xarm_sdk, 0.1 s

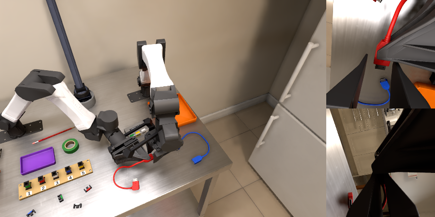R 466 140 914, 97 22 -3, 4 -1 100, 8. L 469 156 920, -4 -1 -100, -100 -8 4, 38. Camera 871 10 1601, -63 29 -72, 42 91 0
right.set_servo_cartesian([466.4, 140.5, 913.9, 92.0, -1.2, 102.8])
right.set_gripper_position(94)
left.set_servo_cartesian([469.2, 156.4, 919.6, 178.0, -0.2, -85.2])
left.set_gripper_position(436)

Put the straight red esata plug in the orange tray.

right.set_servo_cartesian([466.5, 140.4, 914.4, 92.0, -1.2, 102.8])
right.set_gripper_position(43)
left.set_servo_cartesian([468.1, 156.1, 921.0, 177.8, -0.2, -85.6])
left.set_gripper_position(183)
